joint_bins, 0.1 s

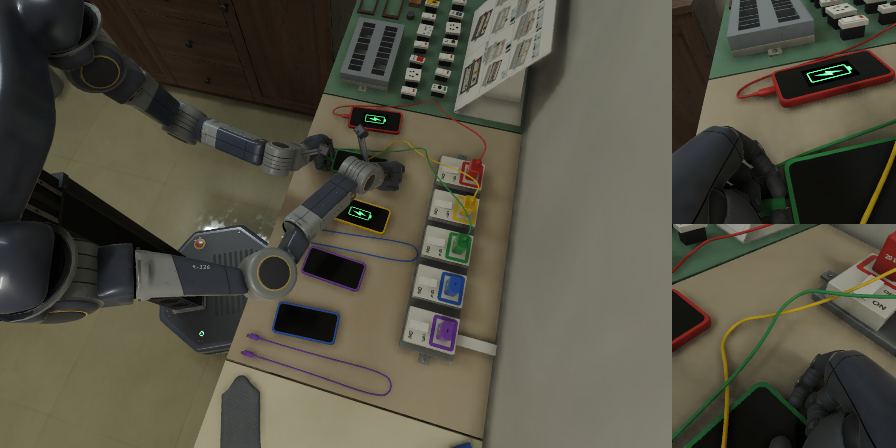R joints -4 61 -77 37 56 -39 56, 628 103 1, -15 43 -89, 99 0 -16, 15, tips 19 30 103, 16 74 108, 6 45 63, -10 43 56, -22 42 51. L joints 31 17 -67 89 -28 -87 120, 506 163 -4, 44 -13 -89, -26 -96 2, 1, tips 13 -36 104, 18 -59 108, 7 -45 63, -10 -43 56, -22 -42 50. Torso joints 578. Base. Camera 467 -386 920, 2 36 -93, 99 -15 -4

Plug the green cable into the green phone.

128 128 129 127 129 128 126 37 128 126 128 128 130 128 128 128 128 128 128 128 128 128 128 130 127 128 129 127 129 127 17 128 129 127 128 128 128 128 128 128 128 128 128 128 128 128 128 128 128 128
